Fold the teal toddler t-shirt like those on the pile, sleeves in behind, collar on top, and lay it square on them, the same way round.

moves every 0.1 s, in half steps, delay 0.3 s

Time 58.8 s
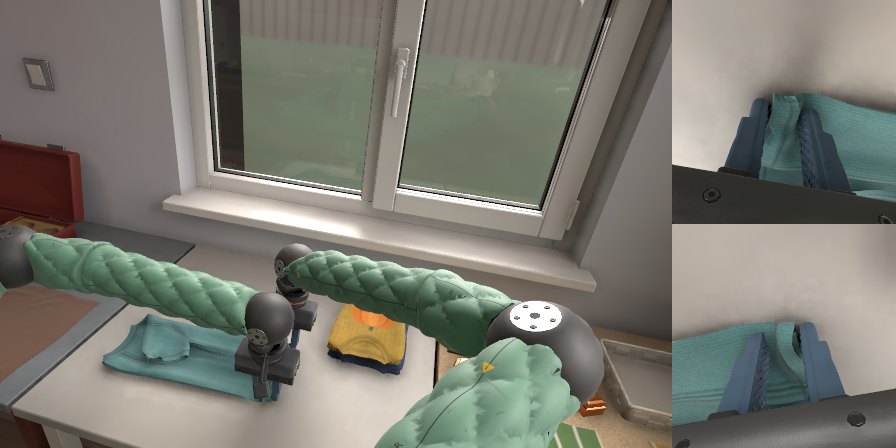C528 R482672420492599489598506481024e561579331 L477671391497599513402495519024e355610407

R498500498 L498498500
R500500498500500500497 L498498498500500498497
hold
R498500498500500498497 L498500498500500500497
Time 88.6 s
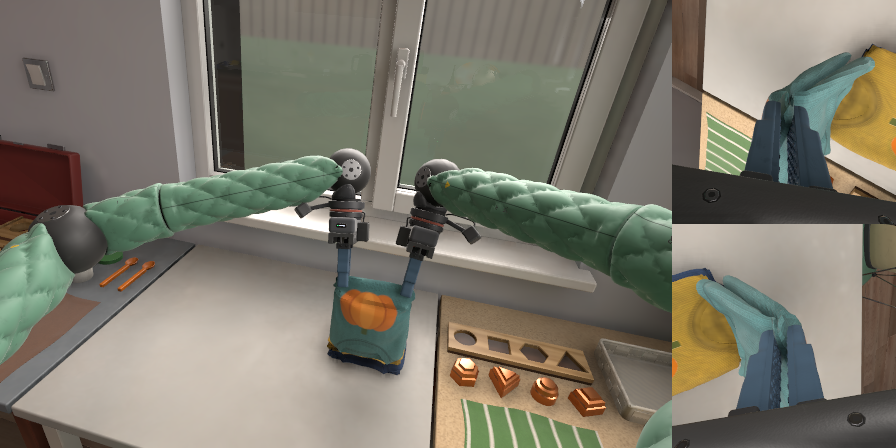C528 R540617406479590461480458412007e600550310 L511617411503590456519542589008e391593397

L498496498
hold
hold
R496496498 L496496498
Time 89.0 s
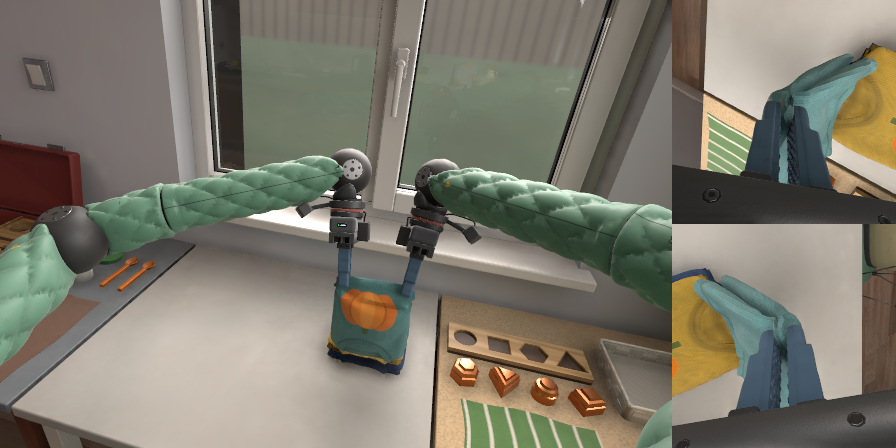C528 R540617406479590462480458412007e600550310 L511617411503590456519542588008e391593397

L494496499
R496496498
hold
hold
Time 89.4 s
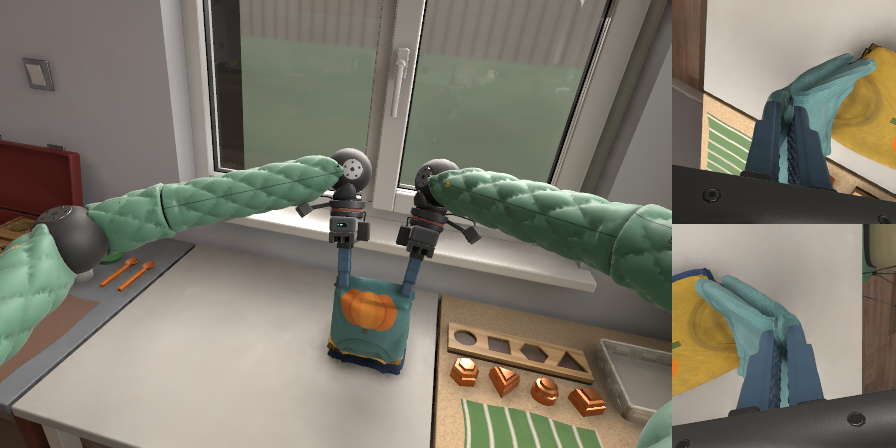C528 R540617406479590462480458412007e600550310 L511617411503590456519542588008e391593397

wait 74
R496498496 L498498496
R496500494 L495500492
R497502488498500500500 L495502488
R497502484 L495504486
R494506480 L494508480498500500500
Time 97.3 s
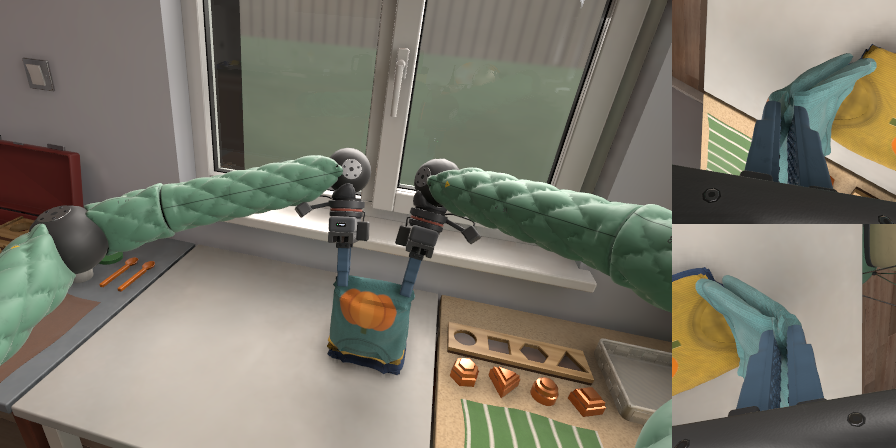C528 R540617405479590462480458412007e600550310 L511617411503590456519542588008e391593397

R492510479498500500500 L494512478496500500500
R492514479 L494514478
R494518480496502500500 L494516480498502500500
R497520484 L495518484498502500500
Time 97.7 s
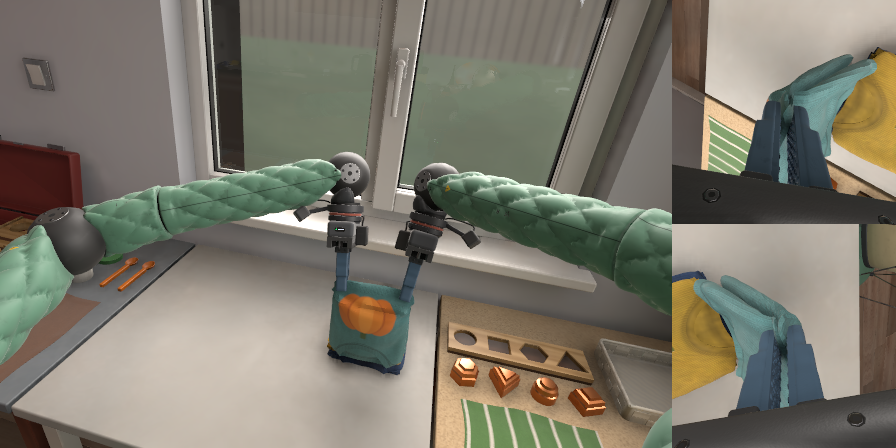C528 R539618402479590461480457412007e602551308 L510619408502590456519543588008e389595398

R497520490498500500500 L495520490496500500500
R498518498498500500500 L498520498
R498518504 L498520504e510518501
R501514514498500500500 L501514512e516512501
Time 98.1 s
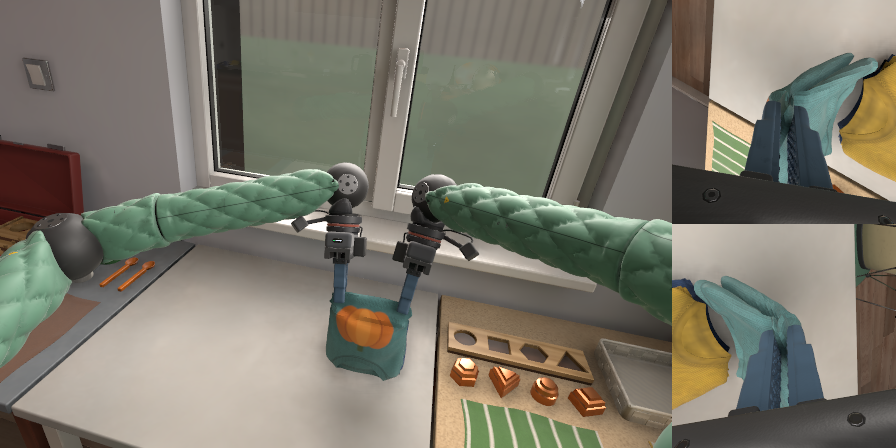C528 R539623399479589459480455413007e603553308 L509623405502589454519545587008e388599398

R502506520 L502506520498500500500e522510500
R502500524 L504500526e530506499
R504498528 L502498528
R505498532498500500500 L503496530
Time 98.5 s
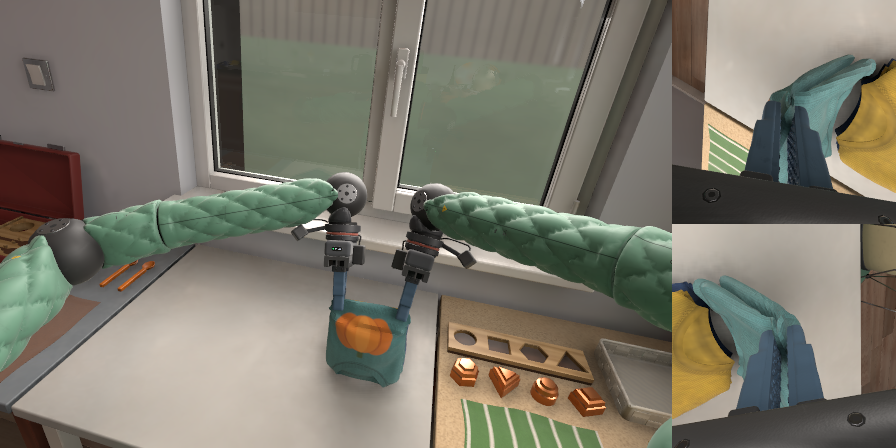C528 R539627401478588458480454414007e602554311 L510628407502588453519546587008e389600398

R503498532 L503498532
R505500532 L505502532
R505502532 L505504532
R505508530 L505506530
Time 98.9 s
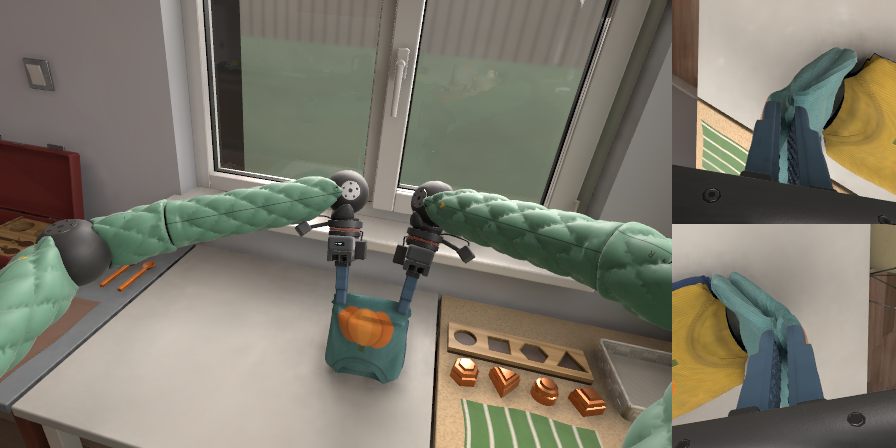C528 R541627409478587457481452414007e599556316 L511628414502588452519547586008e392600398

R504510528 L502510528
R504512528 L502514528
R502516526 L504516526e532510497
R502518526502500498500 L504518526e534512497
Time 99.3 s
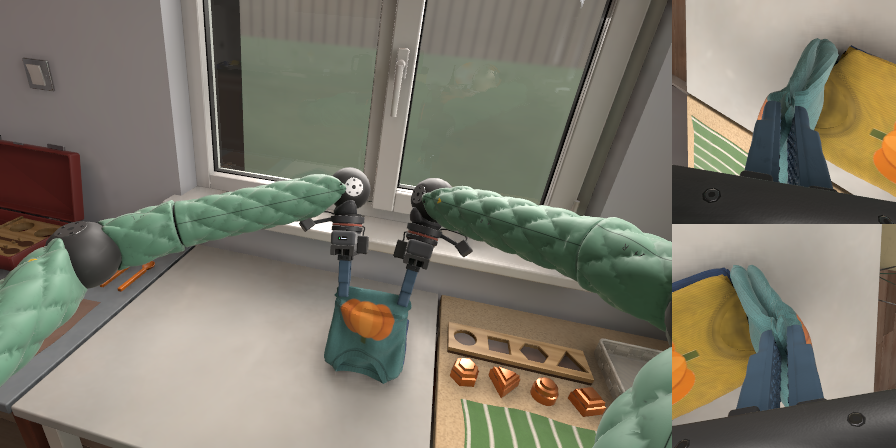C528 R542629415478587457481453414007e596558321 L512630420502588452519547586008e396601398

R504518526 L502518526e534510497
R502520524 L502520524502500500500e534516497
R502520522502502500500 L502518524e534518497
R502518522 L502520522e530518495
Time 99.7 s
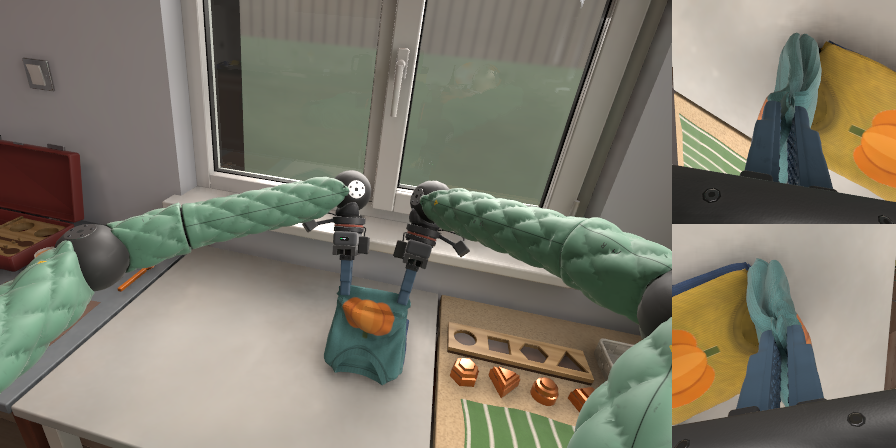C528 R543634422479588457481453414007e593560325 L514635427502588452519547586008e400602397

R504520522504500500500 L502522522502500498500
R502520522 L504520522504500498500
R502518522 L502518522
R502516522502500498500 L502516522504502500500
